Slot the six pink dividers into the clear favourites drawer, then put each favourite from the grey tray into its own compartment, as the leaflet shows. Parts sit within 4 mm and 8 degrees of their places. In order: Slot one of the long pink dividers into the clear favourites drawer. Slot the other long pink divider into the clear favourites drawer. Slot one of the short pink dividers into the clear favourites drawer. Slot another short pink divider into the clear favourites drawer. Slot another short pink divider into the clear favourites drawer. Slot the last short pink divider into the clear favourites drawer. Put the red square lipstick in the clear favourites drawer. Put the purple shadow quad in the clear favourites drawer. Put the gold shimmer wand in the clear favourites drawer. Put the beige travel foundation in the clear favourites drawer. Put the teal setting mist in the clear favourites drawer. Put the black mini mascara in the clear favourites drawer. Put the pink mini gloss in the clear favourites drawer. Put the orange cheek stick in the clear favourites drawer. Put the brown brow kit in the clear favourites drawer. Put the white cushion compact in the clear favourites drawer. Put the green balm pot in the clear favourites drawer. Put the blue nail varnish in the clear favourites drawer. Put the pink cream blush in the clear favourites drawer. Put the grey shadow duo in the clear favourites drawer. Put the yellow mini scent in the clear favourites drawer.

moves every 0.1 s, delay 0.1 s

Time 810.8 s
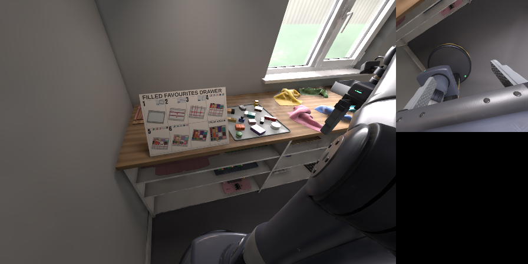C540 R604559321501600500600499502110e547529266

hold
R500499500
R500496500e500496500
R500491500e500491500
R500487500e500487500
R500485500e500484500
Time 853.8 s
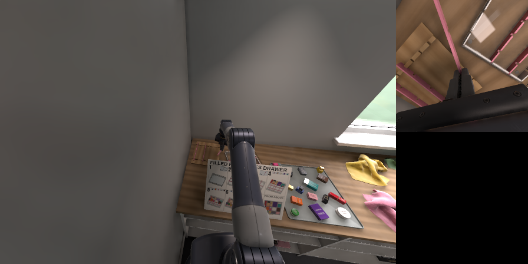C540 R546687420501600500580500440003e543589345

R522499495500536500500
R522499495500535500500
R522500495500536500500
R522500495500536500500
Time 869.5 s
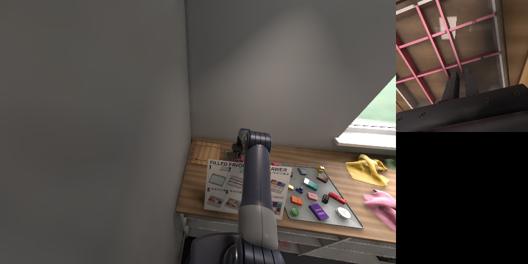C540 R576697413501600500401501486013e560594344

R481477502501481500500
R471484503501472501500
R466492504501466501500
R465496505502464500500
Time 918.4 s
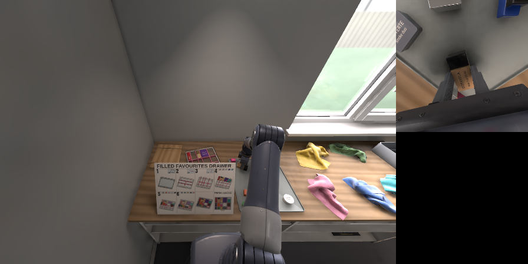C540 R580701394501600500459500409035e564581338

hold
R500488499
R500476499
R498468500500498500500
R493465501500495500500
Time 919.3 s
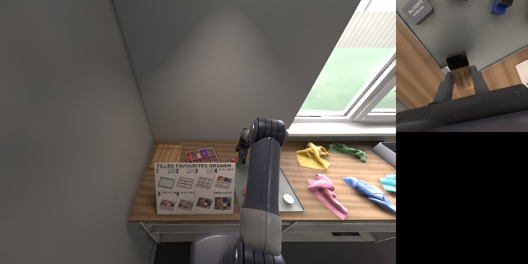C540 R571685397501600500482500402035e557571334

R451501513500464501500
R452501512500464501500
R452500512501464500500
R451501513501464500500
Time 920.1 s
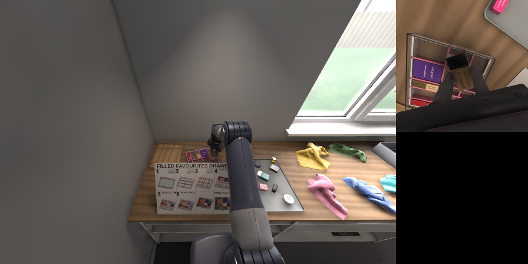C540 R525686409501600500584500446035e531580340

R452500513500464501500
R452501512501465501500
R454501512501466500500
R458501511500468500500
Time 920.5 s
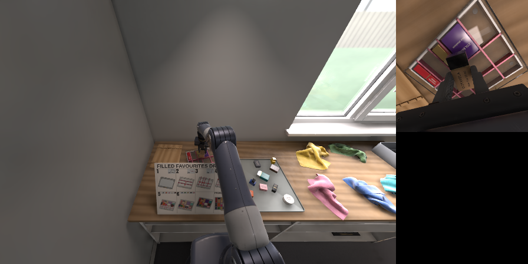C540 R506686414500600500600500491035e523587342

R470506508500477500500
R484510504501487501500
R494506501
R499501499500499500500
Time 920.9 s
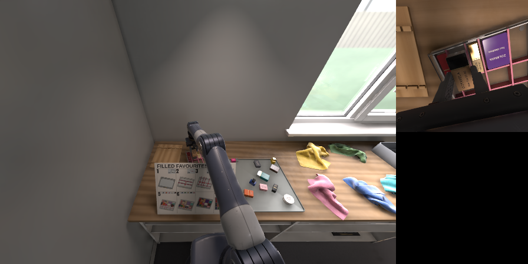C540 R492689418501600500597499526035e515597343

R501499499
hold
R502500499
R502506499
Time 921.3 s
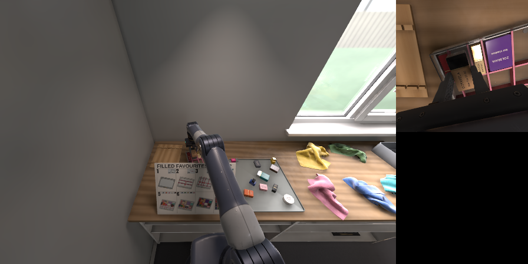C540 R492690418501600500596499527035e515598344

R503512500501501501500
R502514500
R502513499
R501512499
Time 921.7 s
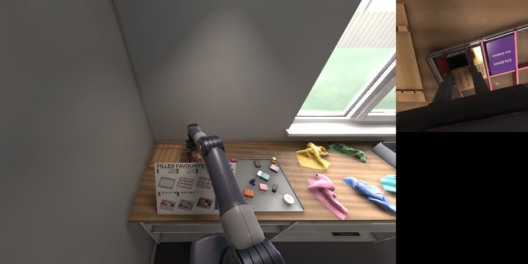C540 R492696418500600501597500526035e515601344

R501510500
hold
R501500499
hold
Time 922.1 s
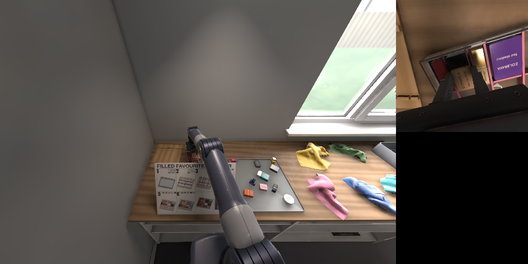C540 R492699418500600501597500526035e515604345

hold
hold
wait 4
R501499499500500500510
R501499499500500500503
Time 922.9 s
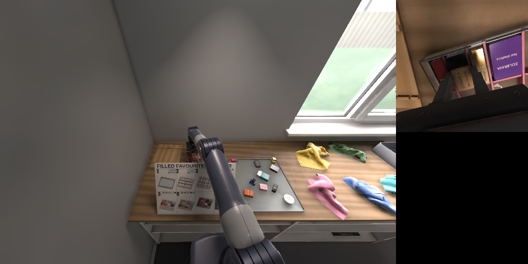C540 R492699418500600501596500526035e515603345

R501494499
R501485499
R501478499
R501475499
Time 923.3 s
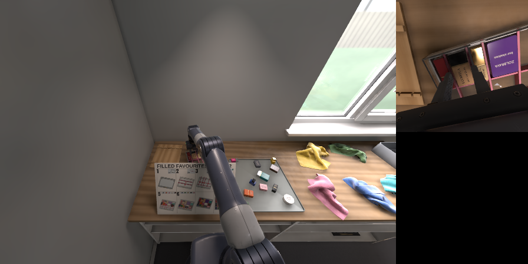C540 R492695418500600501596500526038e515601344

R510476496500502500500
R525479490500505500500
R540486485500508500540
R549493482500510500540
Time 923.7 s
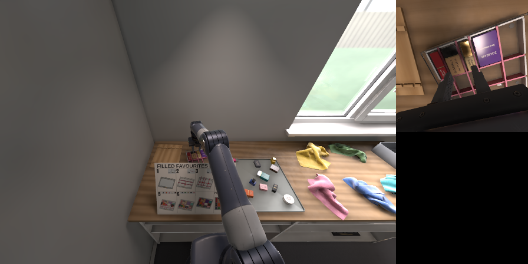C540 R500686416500600501598500521039e518591342

R553499480499511500540
R554500479499511500540
R555500479500511500532
R555499479500511500500
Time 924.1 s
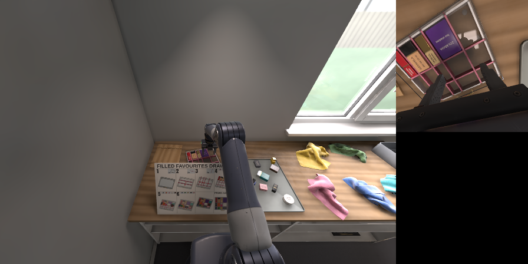C540 R523686408500600501600500505074e530578340

R556500479500511500500
R555500479500511499500
R554500480500511499500
R554500480500512500500
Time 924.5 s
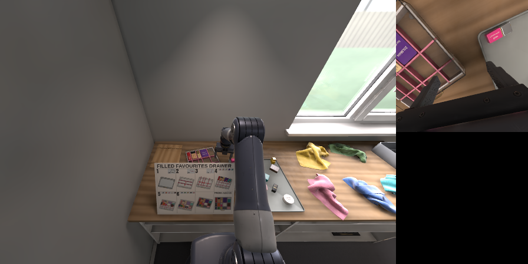C540 R547686399500600501599500488093e543571336

R554500479499512500500
R554499479499511499500
R555500479500511499500
R555500479500511500500
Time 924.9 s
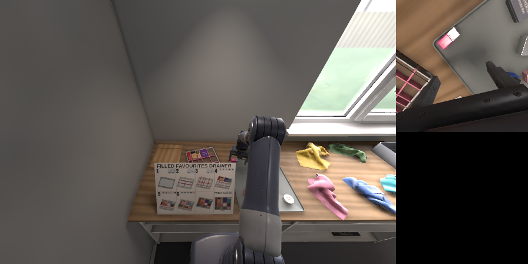C540 R574686389500600501595500468093e560568331

R554500480500511500500
R554500479500511499500
R553500479500511499500
R552500480500511500500
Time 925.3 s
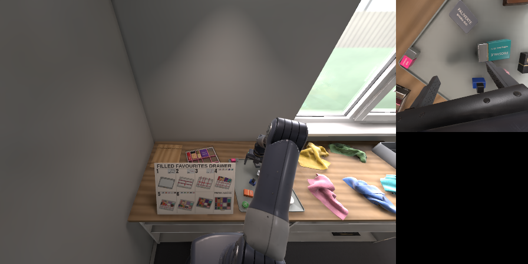C540 R598686381501600501588500453093e573568327

R542503484500509500500
R526508489500505499500
R513509495500503499500
hold
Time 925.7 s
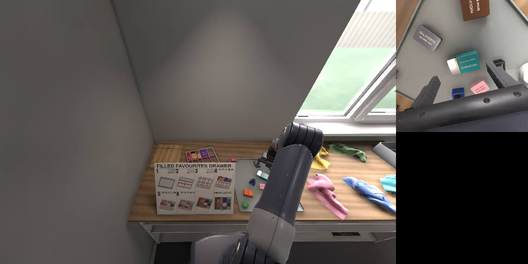C540 R611689377501600501583500445093e580570325

R500500499
hold
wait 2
R499500499
R498500499
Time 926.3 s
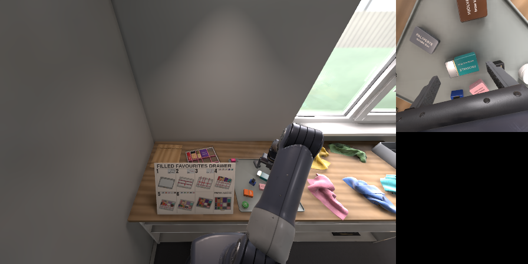C540 R612690377501600500583500444093e581571325

hold
hold
hold
R499507499
R499515498
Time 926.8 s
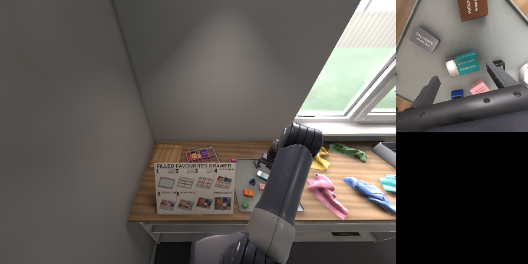C540 R611690377501600500583500444093e581571325

R499518498
R500517498
R500514499
R500511499
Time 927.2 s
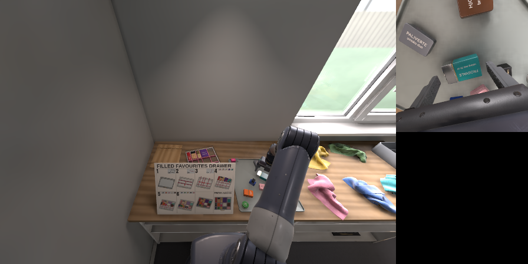C540 R611698376501600500583500444093e582575327

R499506499
hold
hold
R500499499500500500460
R500499499500500500460
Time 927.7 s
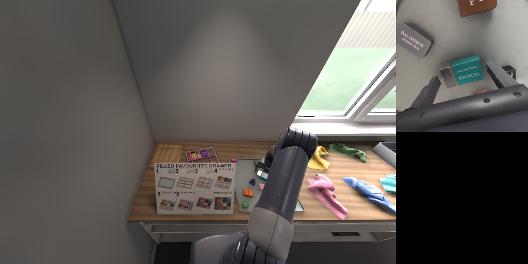C540 R611700376501600500583500444093e582578328

R500499499500500500460
R500499500500500500460
R500499500500500500460
R500499499500500500490
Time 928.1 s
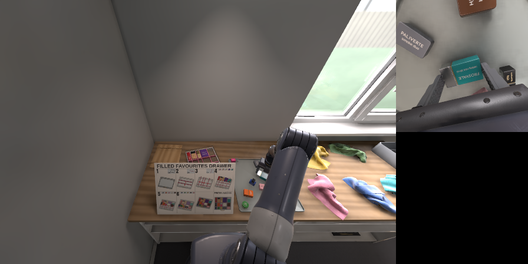C540 R611700376501600500583500444074e583578328

R499499499500500500490
R499499499500500500490
hold
R500499499
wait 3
R500487499
R499474500
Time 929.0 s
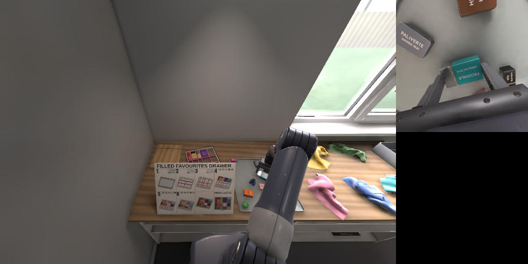C540 R611700376501600500583500444074e582576328

R496465502500501500500
R489464505500503500500
R474474515501506501500
R458488525502510501500
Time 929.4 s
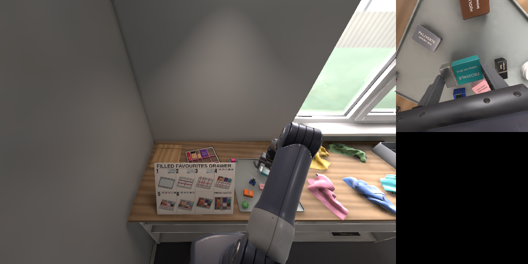C540 R609687377501600500582499442074e579569325

R450497531502511501500
R448500532503512501500
R448501531503512501500
R448501531503512502500
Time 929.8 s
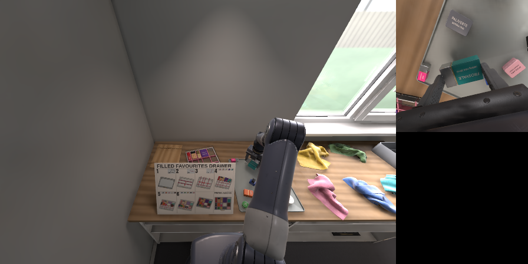C540 R588684390500600503571502430074e567568329

R449501531503512502500
R448501531502513502500
R448500531502513502500
R449500531503512502500
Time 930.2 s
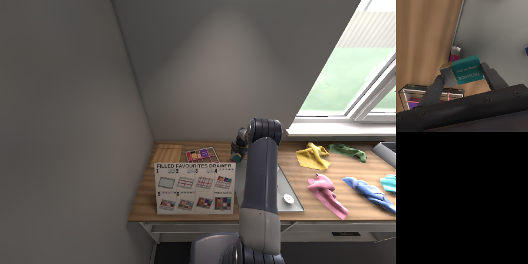C540 R565685404499600507556506417074e555572336

R449501531503512502500
R449501532503512503500
R449500531502512503500
R453501528502511502500
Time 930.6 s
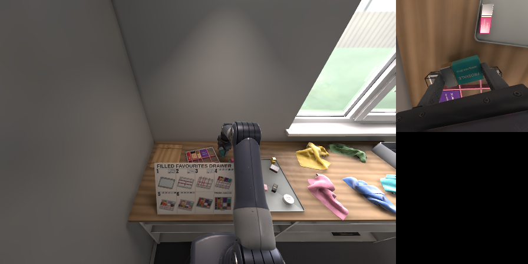C540 R542686418497599511539511409074e543580341

R466506520502508502500
R481510511502504501500
R493506504
R499501501
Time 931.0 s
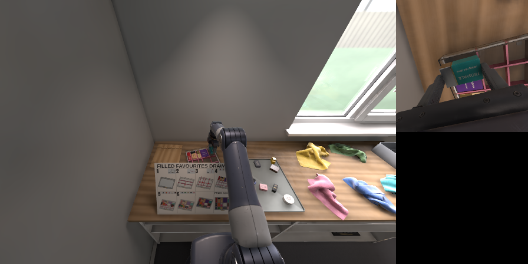C540 R526689427497599514527514405074e534590345

hold
hold
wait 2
R502499499
hold
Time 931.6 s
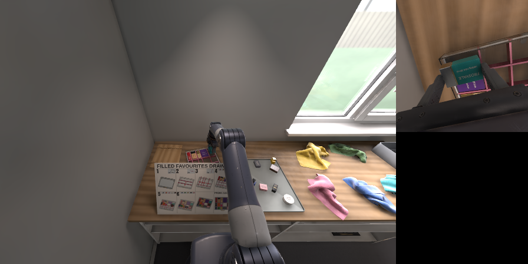C540 R526689427497599514527514405074e535590345

hold
hold
R501506498
R501514498500501500500
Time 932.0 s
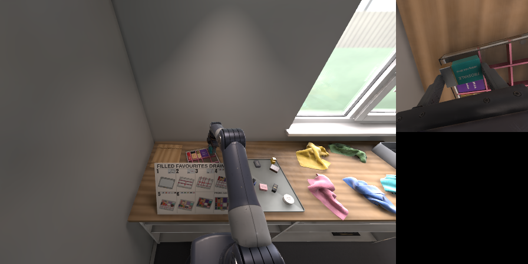C540 R526690427497599514527515405074e535590345

R501516499
R500513499
R500511499
R500510499
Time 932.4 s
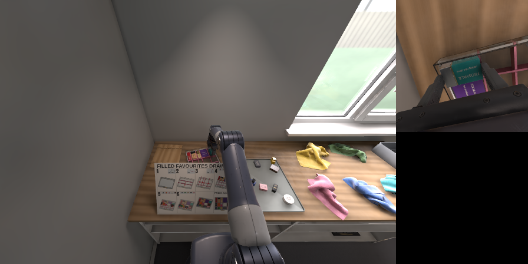C540 R527697427497599514527514405074e535594346

R501505499
R501501499
hold
hold
R500499498500500500510
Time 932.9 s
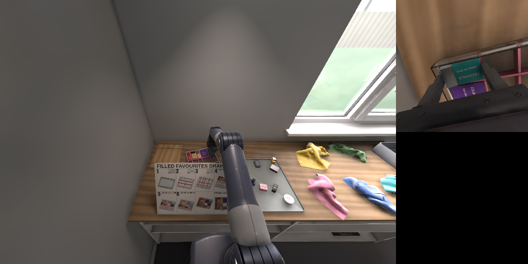C540 R527699427497599514527514405074e535596347

R500499498500500500503
R500494499
R501485498
R502477496
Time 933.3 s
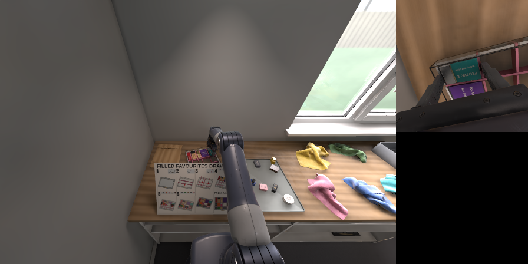C540 R527697427497599514527514405077e535594346

R502473495500499500500
R511476489499493499500
R526483478499484498500
R538490469500476497494
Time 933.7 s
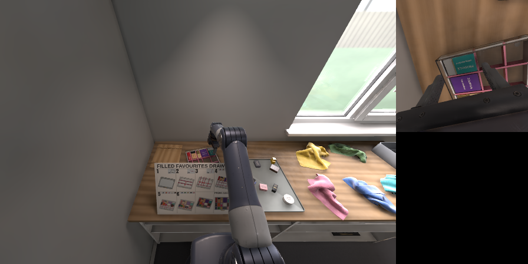C540 R529688424497599513531514406077e536586344

R545496465500470496500
R547499464499469496500
R548500463498468496500
R547500463498468496500
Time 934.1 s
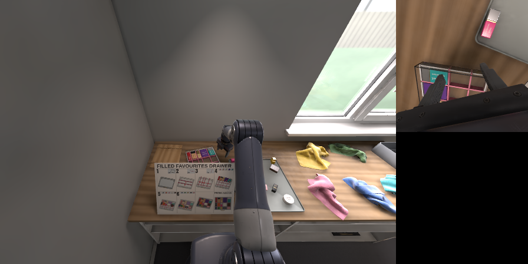C540 R547686410497599511567511427071e546574338

R548501463499468496500
R548500463499468496500
R547500463499468496500
R547500463498468497500
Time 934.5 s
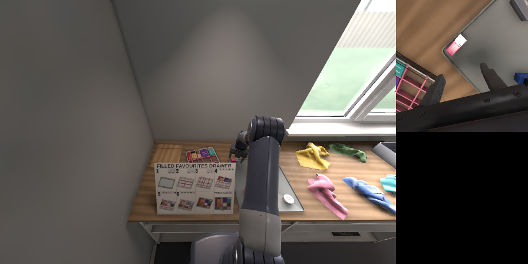C540 R568686394498600508594505467071e557567332

R548500462498468497500
R547501463498468497500
R547500463499468497500
R548500463499467498500
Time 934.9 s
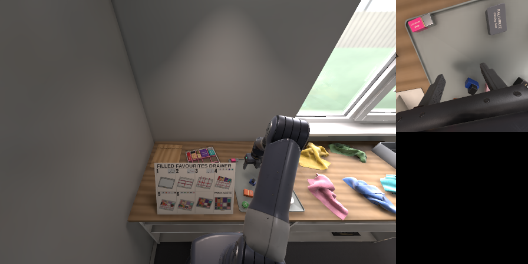C540 R592687377499600505598500521071e572563323

R547500462498467498500
R547500463498468498500
R545500465498469498500
R537504471498475498500
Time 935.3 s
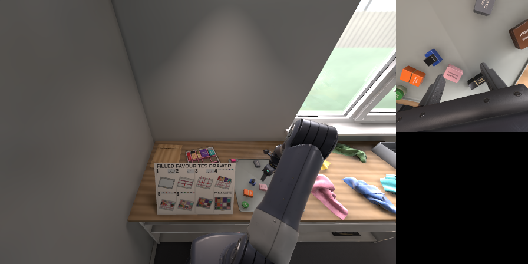C540 R611687363499600502580499560071e581563317

R523509481499484499500
R511509491499492499500
R504504497
R500500499500499500500
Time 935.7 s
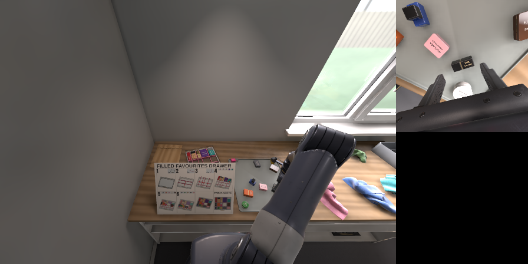C540 R622690354500600500561500579071e588565314

hold
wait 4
R499500500
R498500500
hold
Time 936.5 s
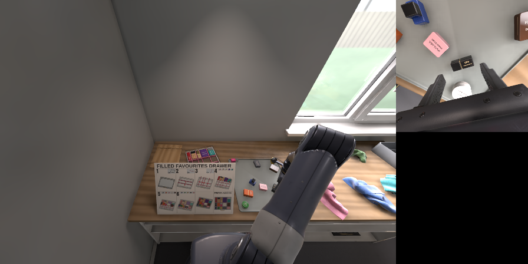C540 R622690354500600500560500580071e588565314

hold
hold
R500507499
R501515500500500499500
R501519500
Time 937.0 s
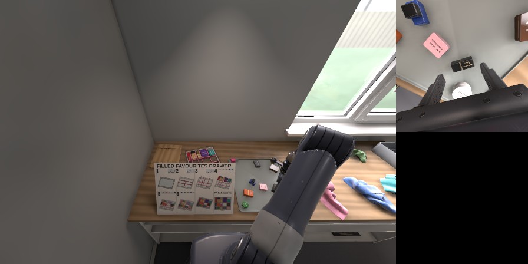C540 R622693354500600500560500580071e589567316

R500517500
R499514499500501500500
R499511499
R500506499
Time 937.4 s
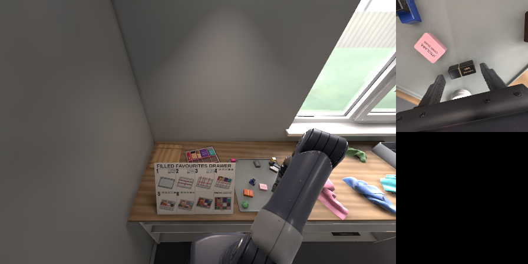C540 R622699355501600500561500580071e591571318

hold
hold
R499499499500500500460
R499499499500500500460
